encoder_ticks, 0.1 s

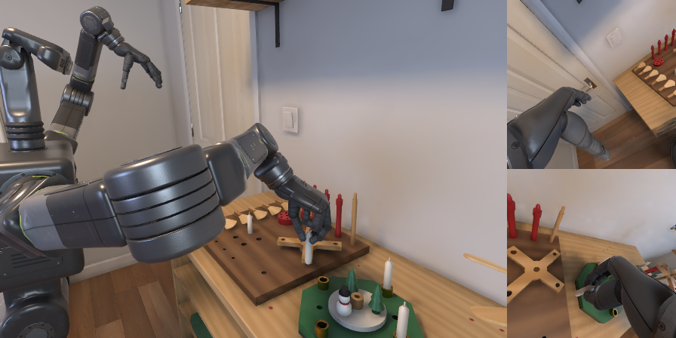R joints 129 62 -118 112 68 -85 88, 493 -353 127, 0 1 -100, 78 -63 0, 5, tips 14 36 124, 24 56 125, 6 55 125, -10 43 56, -22 42 51. L joints 151 57 -79 95 104 -116 42, 330 304 452, 0 0 -100, -100 0 0, 96, tips 15 12 123, 21 -106 124, 4 -106 125, -13 -107 122, -28 -104 102. Torso joints 249. Base. Camera 113 -785 437, 49 83 -27, 86 -52 -4
3511,2754,710,3325,2826,1086,3050,5,14,36,124,24,56,125,6,55,125,-10,43,56,-22,42,51,3769,2696,1146,3128,3236,731,2531,96,15,12,123,21,-106,124,4,-106,125,-13,-107,122,-28,-104,102,249,0,0,2048

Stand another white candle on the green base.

3511,2805,713,3300,2811,1101,2980,0,16,47,121,23,50,124,5,51,123,-10,43,56,-22,42,51,3769,2696,1146,3128,3236,731,2531,96,15,12,123,21,-106,124,4,-106,125,-13,-107,122,-28,-104,102,249,0,0,2048
